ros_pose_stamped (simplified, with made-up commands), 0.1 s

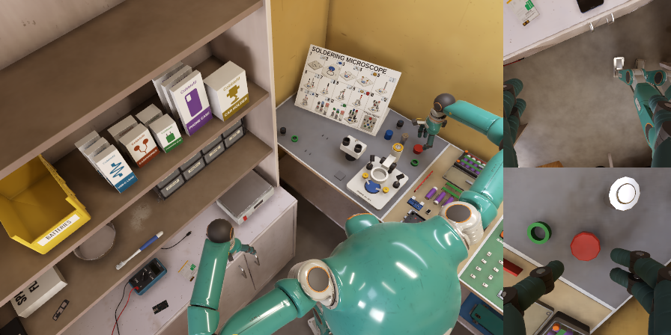R 466 -501 75, 1 1 -100, 90 -44 0, 48, tips 0 -33 146, 12 32 146, -12 32 146. L 223 421 204, 0 0 -100, 0 -100 0, 126, tips 0 75 145, 12 -74 147, -12 -74 147. Base. Camera -198 390 1350, 54 -11 -84, -33 -94 -9
right_pose: {position: {x: 0.4663, y: -0.5011, z: 0.0746}, orientation: {x: -0.848, y: -0.530, z: -0.005, w: 0.002}}
right_gripper: {position: 0.0481}
right_thumb: {thumb_x: 0.0000, thumb_y: -0.0332, thumb_z: 0.1455}
right_index: {index_x: 0.0115, index_y: 0.0321, index_z: 0.1465}
right_middle: {middle_x: -0.0115, middle_y: 0.0319, middle_z: 0.1464}
left_pose: {position: {x: 0.2230, y: 0.4208, z: 0.2043}, orientation: {x: 1.000, y: 0.000, z: -0.001, w: 0.001}}
left_gripper: {position: 0.1261}
left_thumb: {thumb_x: 0.0000, thumb_y: 0.0751, thumb_z: 0.1455}
left_index: {index_x: 0.0115, index_y: -0.0740, index_z: 0.1466}
left_middle: {middle_x: -0.0115, middle_y: -0.0740, middle_z: 0.1466}
base: {forward: 0.0000, left: 0.0000, turn_left: 0.000}

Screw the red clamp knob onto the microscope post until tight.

right_pose: {position: {x: 0.4671, y: -0.4976, z: 0.0651}, orientation: {x: -0.848, y: -0.530, z: -0.005, w: 0.002}}
right_gripper: {position: 0.0485}
right_thumb: {thumb_x: 0.0000, thumb_y: -0.0331, thumb_z: 0.1456}
right_index: {index_x: 0.0115, index_y: 0.0325, index_z: 0.1465}
right_middle: {middle_x: -0.0115, middle_y: 0.0316, middle_z: 0.1465}
left_pose: {position: {x: 0.2231, y: 0.4208, z: 0.2043}, orientation: {x: 1.000, y: 0.000, z: -0.001, w: 0.001}}
